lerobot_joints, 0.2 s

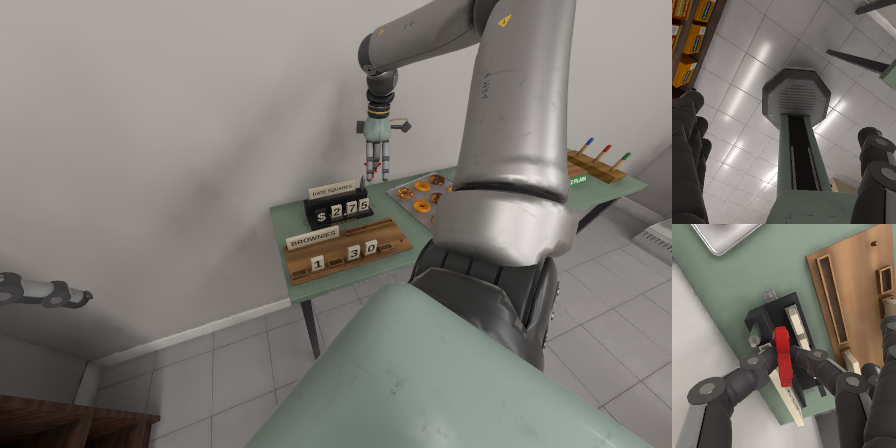R joints -23 135 -10 83 -58 48 -34, 446 -611 193, -5 5 -100, -70 71 7, 3, tips 0 -12 144, 23 85 142, 0 9 146, -23 78 145. L joints 155 29 -114 117 -74 54 -96, 393 123 349, 0 0 -100, 0 -100 0, 126, tips 0 76 145, 23 -74 147, 0 -74 147, -23 -74 147. Torso joints 691. Base. Head -48 46. Camera 108 -61 578, 46 -51 -72, -74 -67 0
{"right_j1.pos": -23.0, "right_j2.pos": 134.7, "right_j3.pos": -9.7, "right_j4.pos": 82.7, "right_j5.pos": -58.0, "right_j6.pos": 47.9, "right_j7.pos": -33.9, "right_grip.pos": 2, "right_thumb_x.pos": 0.0, "right_thumb_y.pos": -11.6, "right_thumb_z.pos": 143.7, "right_index_x.pos": 23.0, "right_index_y.pos": 84.8, "right_index_z.pos": 142.2, "right_middle_x.pos": 0.0, "right_middle_y.pos": 9.1, "right_middle_z.pos": 145.7, "right_ring_x.pos": -23.0, "right_ring_y.pos": 77.6, "right_ring_z.pos": 144.9, "left_j1.pos": 154.8, "left_j2.pos": 28.7, "left_j3.pos": -113.8, "left_j4.pos": 117.0, "left_j5.pos": -74.3, "left_j6.pos": 54.0, "left_j7.pos": -96.2, "left_grip.pos": 100, "left_thumb_x.pos": 0.0, "left_thumb_y.pos": 75.7, "left_thumb_z.pos": 144.9, "left_index_x.pos": 23.0, "left_index_y.pos": -74.0, "left_index_z.pos": 146.6, "left_middle_x.pos": 0.0, "left_middle_y.pos": -74.0, "left_middle_z.pos": 146.6, "left_ring_x.pos": -23.0, "left_ring_y.pos": -74.0, "left_ring_z.pos": 146.6, "t1.pos": 690.6, "forward.pos": 0.0, "left.pos": 0.0, "turn_left.pos": 0.0, "pan.pos": -47.9, "tilt.pos": 46.1}

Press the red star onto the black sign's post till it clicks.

{"right_j1.pos": -30.6, "right_j2.pos": 138.3, "right_j3.pos": -9.1, "right_j4.pos": 76.5, "right_j5.pos": -52.6, "right_j6.pos": 52.0, "right_j7.pos": -44.4, "right_grip.pos": 0, "right_thumb_x.pos": 0.0, "right_thumb_y.pos": 13.9, "right_thumb_z.pos": 128.7, "right_index_x.pos": 23.0, "right_index_y.pos": 81.8, "right_index_z.pos": 143.2, "right_middle_x.pos": 0.0, "right_middle_y.pos": -28.8, "right_middle_z.pos": 119.8, "right_ring_x.pos": -23.0, "right_ring_y.pos": 77.5, "right_ring_z.pos": 144.8, "left_j1.pos": 154.8, "left_j2.pos": 28.7, "left_j3.pos": -113.7, "left_j4.pos": 117.1, "left_j5.pos": -74.3, "left_j6.pos": 54.1, "left_j7.pos": -96.1, "left_grip.pos": 100, "left_thumb_x.pos": 0.0, "left_thumb_y.pos": 75.7, "left_thumb_z.pos": 144.9, "left_index_x.pos": 23.0, "left_index_y.pos": -74.0, "left_index_z.pos": 146.6, "left_middle_x.pos": 0.0, "left_middle_y.pos": -74.0, "left_middle_z.pos": 146.6, "left_ring_x.pos": -23.0, "left_ring_y.pos": -74.0, "left_ring_z.pos": 146.6, "t1.pos": 690.5, "forward.pos": 0.1, "left.pos": 0.0, "turn_left.pos": 0.0, "pan.pos": -47.8, "tilt.pos": 46.0}
